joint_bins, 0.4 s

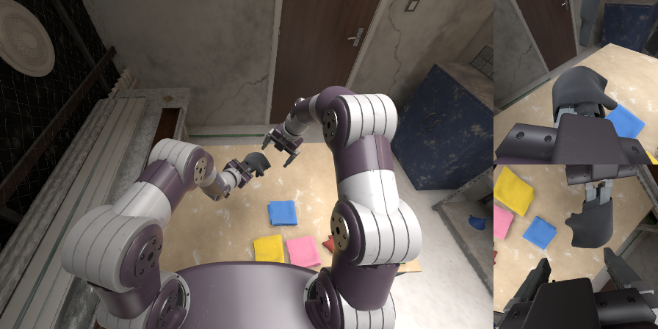R joints -3 28 21 82 20 43 -153, 530 -109 1207, 11 25 -96, 60 76 26, 94. L joints -17 18 67 79 159 51 168, 534 -19 1144, 75 -52 -41, -65 -70 -29, 10. Torso joints 933. Base. Head 0 52. Camera 19 -1 1802, 62 0 -79, 0 -100 0

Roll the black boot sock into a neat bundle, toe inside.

108 145 123 111 112 125 152 255 128 128 128 128 128 128 128 15 128 128 128 128 128 128
